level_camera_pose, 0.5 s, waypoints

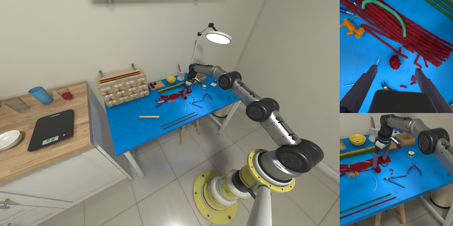R 143 593 773, -9 99 14, 60 -6 80, 74. Camera 1405, 0 74 67, 100 0 0
R536648443491599514560494580074

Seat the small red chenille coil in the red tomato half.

R537634441491599514560494580080
